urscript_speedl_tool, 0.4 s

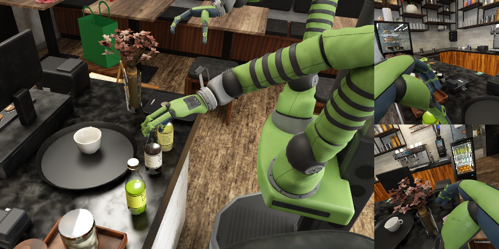R 27 471 1174, -40 64 -66, -90 -13 42, 118, tips 15 -28 141, 23 110 144, 6 110 144. L -66 543 673, -65 76 2, 52 43 74, 58, tips 15 -4 146, 23 -77 144, 6 -78 144. Camera 772, 3 61 79, 100 -4 0

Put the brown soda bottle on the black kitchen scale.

speedl(in_tool([0.000, 0.000, 0.000, 0.00, 0.00, 0.00]), a=5) # right
rq_move(0) # right
set_thumb([0.000, 0.000, 0.000]) # right
set_index([0.000, 0.000, 0.000]) # right
set_middle([0.000, 0.000, 0.000]) # right
speedl(in_tool([0.041, 0.055, -0.014, 0.00, -0.03, 0.04]), a=5) # left
rq_move(128) # left
set_thumb([0.000, 0.000, 0.000]) # left
set_index([0.000, 0.000, 0.000]) # left
set_middle([0.000, 0.000, 0.000]) # left
